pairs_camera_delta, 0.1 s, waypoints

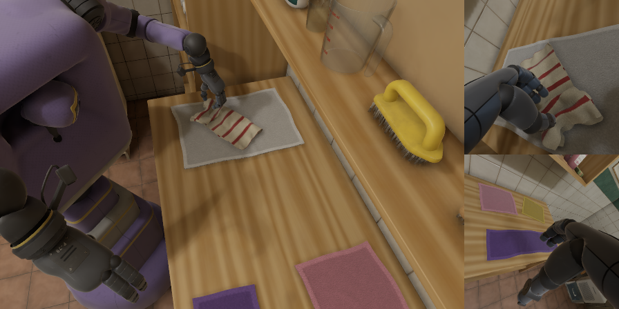R -187 183 471, 0 60 80, 86 40 -31, 83, tips 17 -11 104, 26 92 107, 7 92 107. L -75 -188 1069, -20 50 84, -84 -53 12, 30, tips 17 -18 106, 26 -63 107, 7 -63 107. Camera 821, 0 -61 -80

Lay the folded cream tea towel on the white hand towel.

R: position x=+0 y=+0 z=+0 rotation rx=-0.1 ry=-0.1 rz=+0.2 | L: position x=+2 y=-3 z=-6 rotation rx=-0.1 ry=+0.3 rz=-0.2 grip=+1 thumb thumb_x=+0 thumb_y=+0 thumb_z=+1 index index_x=+0 index_y=+0 index_z=+1 middle middle_x=+0 middle_y=+0 middle_z=+0
